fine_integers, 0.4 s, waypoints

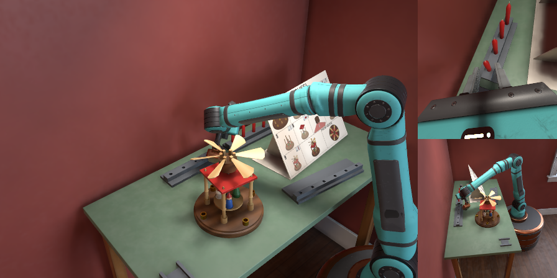R 766 74 94, 31 -66 -68, -90 -43 0, 33. Camera -178 1022 961, 63 -55 -56, -68 -74 -4
76649,7439,9369,21502,-13586,9356,3272

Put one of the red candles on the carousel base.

77665,5585,7530,21502,-13582,9352,3272
